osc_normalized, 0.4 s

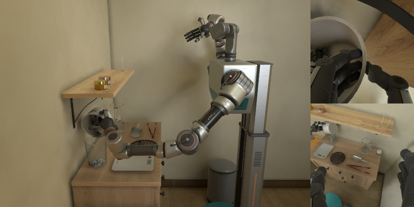R 226 -381 667, 82 22 -54, 34 -93 13, 126, tips 0 -75 145, 23 74 147, 0 74 147, -23 74 147. L 767 201 289, 47 -83 31, -38 13 92, 0, tips 0 7 142, 23 -9 145, 0 -7 145, -23 -9 145. Base. Camera 440 1442 677, 3 -97 -26, -100 -3 -1

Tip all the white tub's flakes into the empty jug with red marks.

[0.000, 0.000, 0.000, 0.000, 0.000, 0.000, -1.00, 0.000, 0.000, 0.000, 0.000, 0.000, 0.000, 0.000, 0.000, 0.000, 0.000, 0.000, 0.000, 0.007, 0.032, -0.004, -0.077, 0.022, -0.015, 1.00, 0.000, 0.000, 0.000, 0.000, 0.000, 0.000, 0.000, 0.000, 0.000, 0.000, 0.000, 0.000, 0.000, 0.000, 0.000]
